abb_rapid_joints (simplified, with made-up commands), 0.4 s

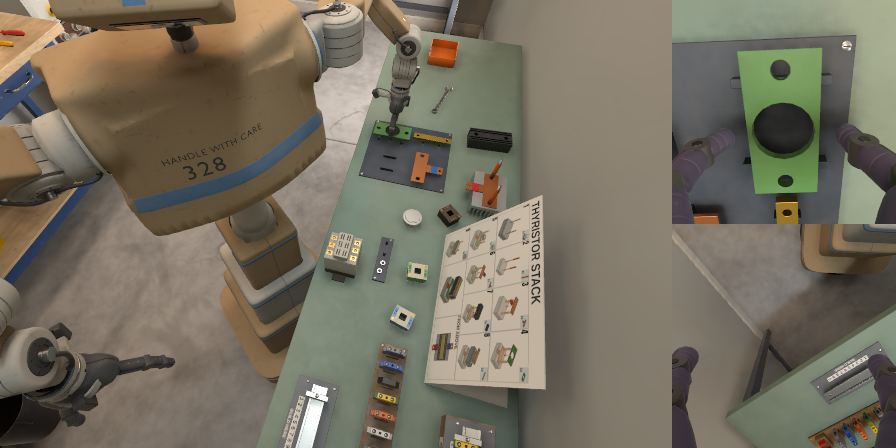R joints -32 140 24 126 -50 21 69, 313 -352 290, 0 0 -100, 0 100 0, 126, tips 0 -74 146, 0 74 147. L joints 96 139 -137 95 -48 -8 -5, -80 587 35, 0 -1 -100, -63 77 0, 78, tips 0 48 146, 0 -46 147. Torso joints 670. Base. Camera 567 -106 918, -43 29 -86, 57 82 -1
T_ROB_R: MoveAbsJ [-32.2,140.1,23.6,126.0,-49.8,21.5,68.7], v10, fine, tool0;
T_ROB_R: g_MoveTo 126.1;
T_ROB_R: Set_thumb [0.0,-74.4,146.1];
T_ROB_R: Set_index [0.0,73.6,146.7];
T_ROB_L: MoveAbsJ [95.8,138.9,-137.0,95.4,-47.6,-7.9,-5.3], v10, fine, tool0;
T_ROB_L: g_MoveTo 77.7;
T_ROB_L: Set_thumb [0.0,47.9,146.0];
T_ROB_L: Set_index [0.0,-46.4,146.8];
Set_torso [670.2];
Set_base [0.0,0.0,0.0];

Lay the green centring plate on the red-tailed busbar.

T_ROB_L: MoveAbsJ [97.8,138.5,-139.3,93.6,-46.4,-8.2,-6.3], v30, fine, tool0;
T_ROB_L: g_MoveTo 78.1;
T_ROB_L: Set_thumb [0.0,48.9,146.2];
T_ROB_L: Set_index [0.0,-46.7,146.8];
Set_base [0.1,-0.2,0.0];
